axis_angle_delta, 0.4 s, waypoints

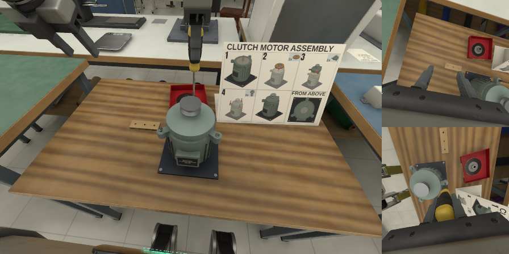R 481 38 326, 0 0 -100, 99 13 0, 29. L 468 320 318, 41 2 -91, 3 -100 0, 56. Base. Head 6 51. Camera 115 8 490, 63 7 -78, 11 -99 0

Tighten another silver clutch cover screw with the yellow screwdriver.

right position: -0.1 0.1 -0.3; rotation: -0.01 0.00 -1.00 52.7; gripper: 0.0
left position: 0.0 0.0 0.0
base: 0.0 0.0 0.0
